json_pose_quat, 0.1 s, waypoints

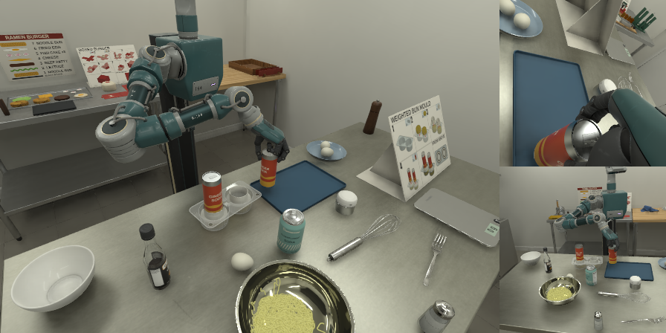R 492 -59 143, 0 0 -100, 77 63 0, 45, tips 15 16 124, 24 76 125, 6 76 126, -10 40 60, -21 40 54. Base. Camera 887 -652 568, -52 65 -55, 77 64 3
{"arm": {"position": [0.492, -0.059, 0.143], "rotation": [0.000, 0.428, 0.904, -0.001], "gripper": 0.045, "thumb": [0.015, 0.016, 0.124], "index": [0.024, 0.076, 0.125], "middle": [0.006, 0.076, 0.126], "ring": [-0.010, 0.040, 0.060], "little": [-0.021, 0.040, 0.054]}, "base": [0.000, 0.000, 0.000]}

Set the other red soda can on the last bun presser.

{"arm": {"position": [0.481, -0.127, 0.200], "rotation": [0.002, 0.430, 0.903, 0.000], "gripper": 0.031, "thumb": [0.016, 0.040, 0.119], "index": [0.023, 0.064, 0.123], "middle": [0.006, 0.064, 0.122], "ring": [-0.010, 0.042, 0.056], "little": [-0.021, 0.041, 0.052]}, "base": [0.000, 0.000, -0.001]}
